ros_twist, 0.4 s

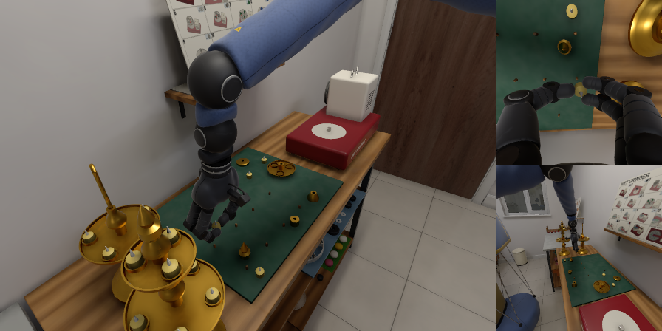R 747 -133 886, 11 3 -99, 16 99 5, 10, tips 0 -18 158, 15 14 160, -15 15 160. Base. Camera 421 185 1373, 47 -67 -57, -84 -55 -5

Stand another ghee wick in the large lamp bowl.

twist: {linear: {x: 0.068, y: 0.152, z: 0.173}, angular: {x: 0.00, y: 0.00, z: 0.00}}
gripper: {position: 0.000}
thumb: {thumb_x: 0.000, thumb_y: 0.000, thumb_z: 0.000}
index: {index_x: 0.000, index_y: 0.000, index_z: 0.000}
middle: {middle_x: 0.000, middle_y: 0.000, middle_z: 0.000}
cmd_vel: {linear: {x: 0.000, y: 0.000}, angular: {z: 0.000}}
